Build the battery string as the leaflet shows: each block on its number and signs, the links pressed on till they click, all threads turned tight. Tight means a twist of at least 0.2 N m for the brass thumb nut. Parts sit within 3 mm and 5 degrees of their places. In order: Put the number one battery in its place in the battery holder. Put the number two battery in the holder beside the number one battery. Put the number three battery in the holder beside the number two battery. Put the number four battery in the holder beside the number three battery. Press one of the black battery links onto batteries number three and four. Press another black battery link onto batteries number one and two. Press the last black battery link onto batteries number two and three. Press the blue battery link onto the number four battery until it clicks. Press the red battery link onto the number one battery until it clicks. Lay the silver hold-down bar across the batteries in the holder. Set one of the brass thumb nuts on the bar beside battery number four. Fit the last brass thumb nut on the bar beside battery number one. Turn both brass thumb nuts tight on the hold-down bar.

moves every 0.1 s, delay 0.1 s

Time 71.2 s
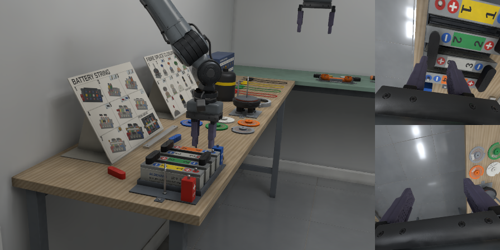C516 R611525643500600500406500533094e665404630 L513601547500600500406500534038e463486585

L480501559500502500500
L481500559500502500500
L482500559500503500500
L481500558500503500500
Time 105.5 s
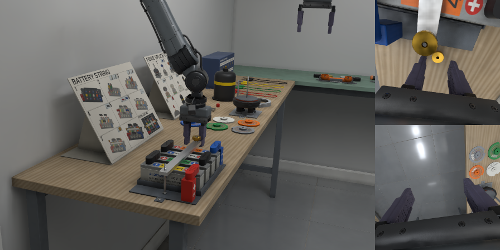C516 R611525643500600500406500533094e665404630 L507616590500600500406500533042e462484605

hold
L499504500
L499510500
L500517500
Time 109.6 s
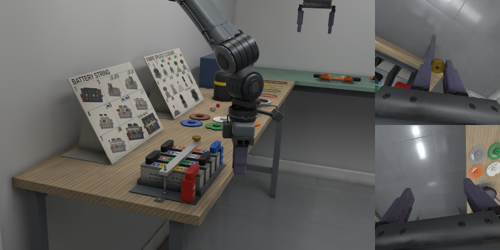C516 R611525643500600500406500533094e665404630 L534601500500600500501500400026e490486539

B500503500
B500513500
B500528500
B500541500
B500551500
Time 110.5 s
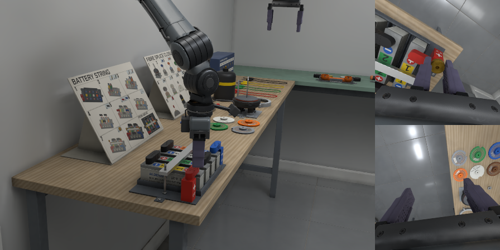C516 R583525653500600500406500533094e636404640 L506601510500600500501500400026e462486549

B500540500
B500528500
B500514500
hold
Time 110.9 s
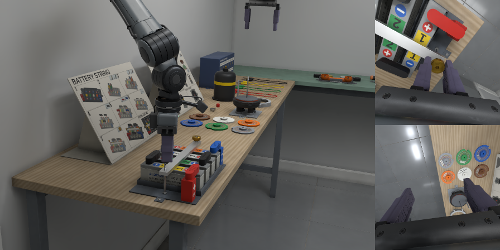C516 R565525659500600500406500534094e619404646 L488601516500600500501500400026e444486555

hold
hold
hold
hold
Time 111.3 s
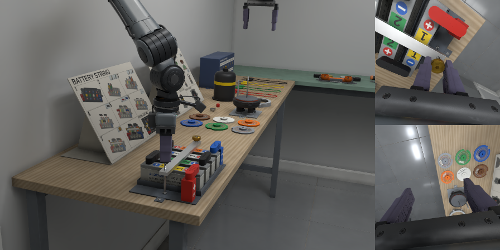C516 R565525659500600500406500534094e618404647 L488601516500600500501500400026e444486556

hold
L500504500
L500507499
L501508499
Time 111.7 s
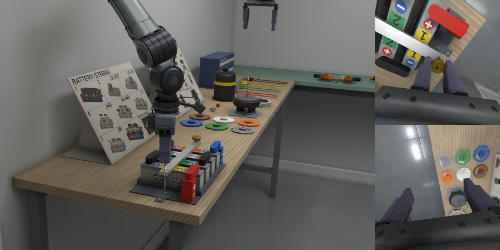C516 R565525659500600500406500534094e618404647 L487602516500600500501500400026e444486555

L501508500
L500508500
L499508500
hold
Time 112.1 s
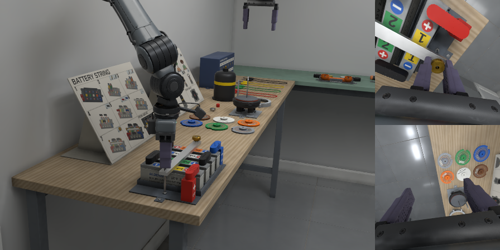C516 R565525659500600500406500534094e618404647 L488606516500600500501500400026e446488555

hold
hold
R499501500
R496502499500500501500
R492505499500501503500
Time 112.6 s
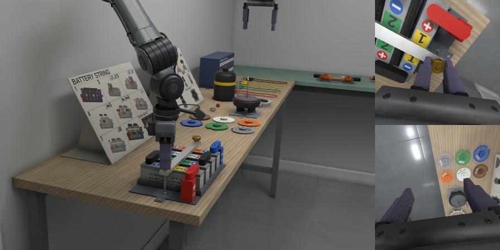C516 R564525659500600500406500534094e618404647 L488606516500600501501501400026e447488555

R488507498500501505500
R484510497500501506500
R480511497500502507500
R476513496499503509500e505524508
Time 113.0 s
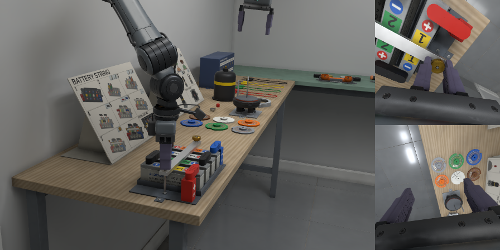C516 R558529658492600500407492535094e618408648 L488606516500600501501501400026e447488555

R472514495499503510500e506527508
R469515494500504511500e504527507
R467515494500506512500e504531507
R464515493499507514500e505535506
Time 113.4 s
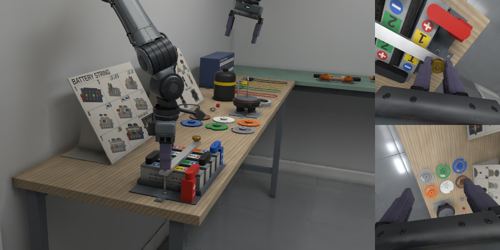C516 R543536656474597501412476542094e620423653 L488606516500600501501501400026e446489555

R462515492498508514500e504538505
R461514492498510514500e505541503
R460512493498512515500e503543501 Le501501501
R461512493498513515500e503544499
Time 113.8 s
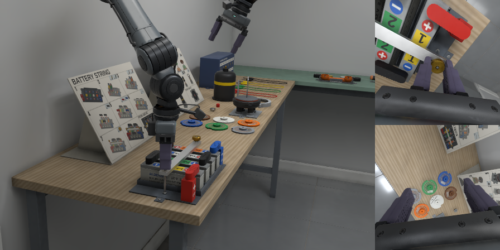C516 R528542654457590504425461553094e621436654 L488606516500600501501501400026e446489555

R462511494497515515500e503546496
R464512493496517514500e501551492
R466511494496519513500e500551489
R470512494495520512500e498551485
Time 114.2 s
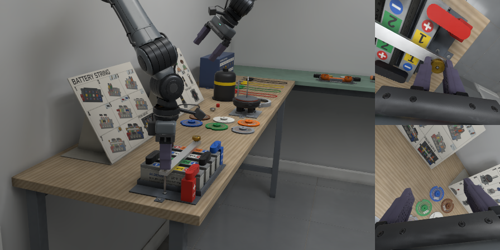C516 R511547652440579513450450571094e622457652 L488606516500600501501500400026e446489556

R474513494493521511500e497550482
R478515493492523510500e496550478
R482517491492524508500e495549474
R487519490491524506500e493547471
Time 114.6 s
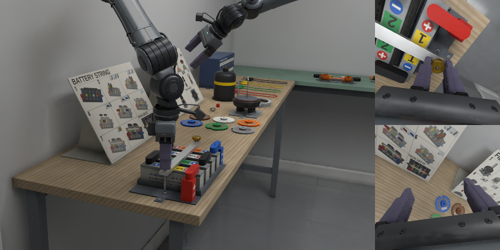C516 R500553649435571527485453587094e620480644 L488606516500600501501501400026e446489556

R491521488490524504500e493544468
R496523485489524502500e492542465
R499525480488524501500e491538463
R502526476488524499500e490534462
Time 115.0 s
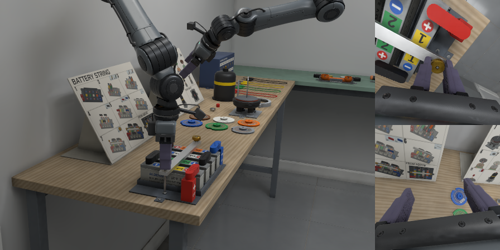C516 R497563643443573539522468592094e616500630 L488606516500600500501500400026e446489556

R505526472487523498500e489530461
R507526468487521497500e489527460
R508526464487520495500e489523460
R509524460486519494500e488520460
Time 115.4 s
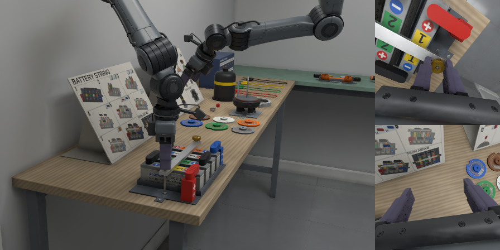C516 R499575630460583540552485584094e611514613 L488606516500600500501500400026e447489556

R510521458486518493500e489516462
R511519456486516493500e490513463
R510516455487514493500e490511464
R510514456487513492500
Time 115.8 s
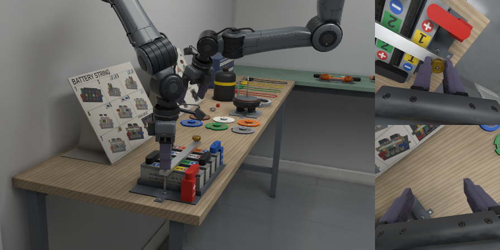C516 R503584610478593528572496569094e605521595 L488606516500600500501500400026e447489556

R509511457488511493500
R509508459489510493500
R508506462490509493500
R506503466491507494500
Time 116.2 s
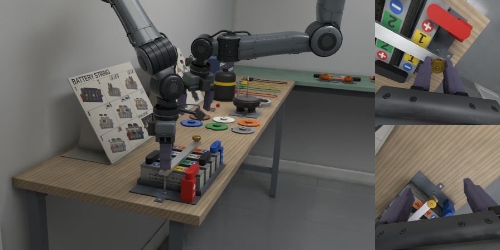C516 R506589591491599513583500556094e601524581 L488606516500600500501500400026e446489556

R505502471493505495500
R504501476494504496500
R503500481495504497500
R503500487497503498500
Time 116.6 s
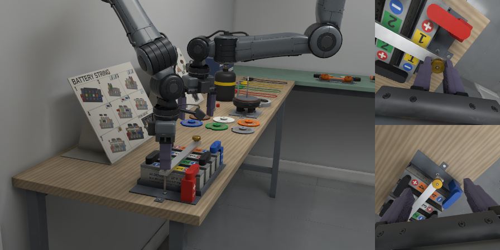C516 R508590579499600502587500550094e598525573 L488606516500600500501500400026e446489556

R501500494498501499500
hold
R499500499
hold
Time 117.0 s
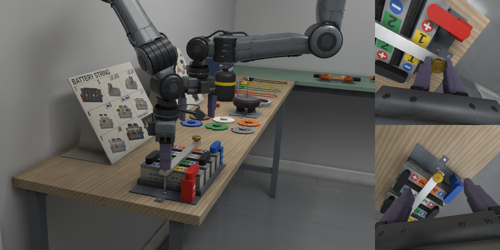C516 R508590576500600500588500548094e598525571 L488606516500600500501500400026e446489556

hold
R500502500500500500460
R500506500500500500460
R500513500500500500460
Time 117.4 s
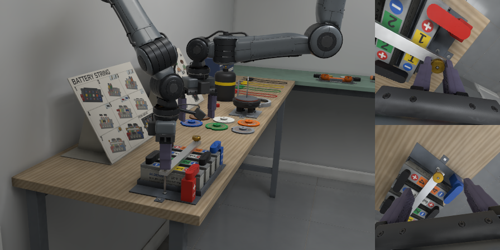C516 R508591576500600500588500548094e598525570 L488606516500600500501500400026e446489556

R500518500e496499494
R500521500e495499492
R500523500500500500460
R500522501
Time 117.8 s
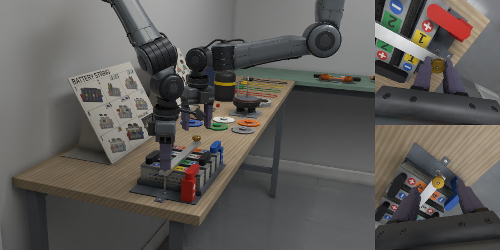C516 R509599576500600499588500548061e596525568 L488606516500600500501500400026e447489556

R500519500501500500460
R500514500501500500470
R500508500500500501500
L500501500
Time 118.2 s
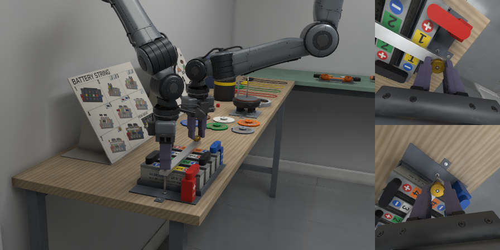C516 R509605576500600500588500548025e594524567 L488606516500600501501501400026e447489556

R500506500
hold
hold
R499506500500525500500 L500501500500525500500
R499506500500550500500 L500501500500550500500
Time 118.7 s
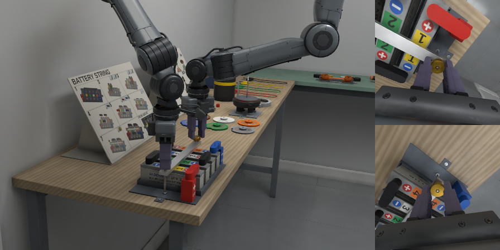C516 R509605576500600500588500548025e594524567 L488606516500600500501500400026e447489556

R499505499500557501500e488496476 L500501500500557500500e498518518
R499505499500558501500e485494472 L500501500500558500500
R499505499500559501500 L500501500500559500500
R499505500499559501500 L500501500500559500500
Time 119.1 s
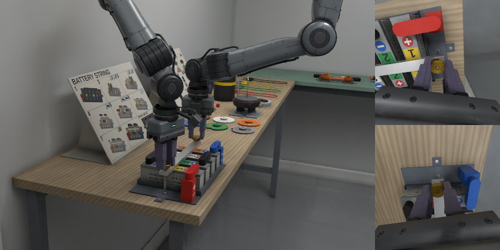C516 R509606576500600501595500469025e589523559 L488607516500600500428500430026e446495562

R498505500499559501500 L500501500500559500500e504517518
R498505500500559500500 L500501501500559500500
R498505500500558500500 L501501501500559500500
R498505500500558501500e481487478 L501501501500559500500e508517517
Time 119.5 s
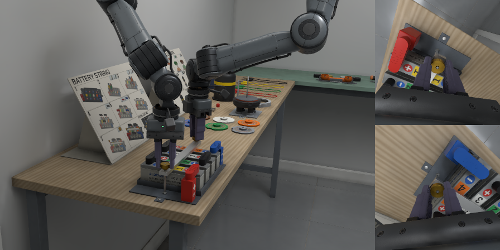C516 R509606576501600500535500406025e580519548 L487607516500600500401500513026e448502569

R499504500500559501500e491493489 L501501501500559500500
R499504501500559501500e499498497 L501501500500558500500
R499504501500559501500e501500500 L501501500500558500500
R499504501500559501500e500500500 L501501500500559500500
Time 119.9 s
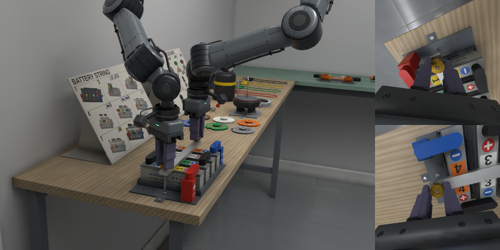C516 R509606576501600500449500414025e575515543 L487607516500600500449500586026e451509577

R499504501500559501500e499500499 L501501500500559500500e509509510
R499504501500559501500e500501500 L501501500500559500500e503503502
R499504501500559501500e500501500 L501501500500559500500e502501500
R499504501501558500500e500500500 L501501500500559500500e500499499
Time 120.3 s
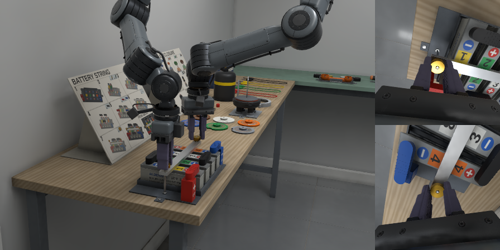C516 R509606576500600500400500498025e575515543 L487607516500600500545500589026e455513581

R500504501501559500500e500500501 L501501500500559500500e499498497
R500504501500559501500e501500500 L501501499500558500500e500499498
R500504501500559501500e502501501 L501501499500559500500e501500500
R500504501500559500500e501501500 L501501499499559500500e501501500
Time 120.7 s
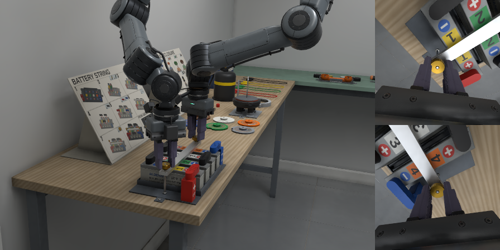C516 R509606576500600500428501569025e575515543 L487607516500600501595500531026e455512581

R500504501500558500500e499500499 L500501499500558500500e500500500
R500505501501555500511e501500500 L500501499500555500511e501500500
R500504501501534500500e501500501 L500501499500534500500
R500504501500512500500e501500500 L500501499500512500500
